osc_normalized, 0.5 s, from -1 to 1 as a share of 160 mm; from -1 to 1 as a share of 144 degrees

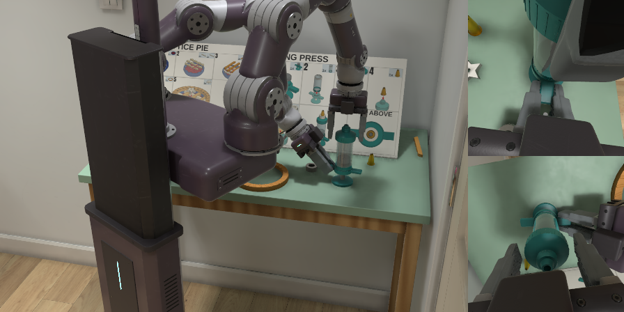R 454 -165 949, -1 0 -100, -51 86 1, 72. L 437 -125 841, 26 -62 -74, -92 -38 0, 17. Base. Camera -810 -999 1679, 62 63 -47, 70 -71 -2

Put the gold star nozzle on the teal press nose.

[0.016, -0.003, 0.227, -0.001, -0.004, 0.030, 0.16, 0.000, 0.000, 0.000, 0.000, 0.000, 0.000, 0.99, 0.000, 0.000, 0.000]
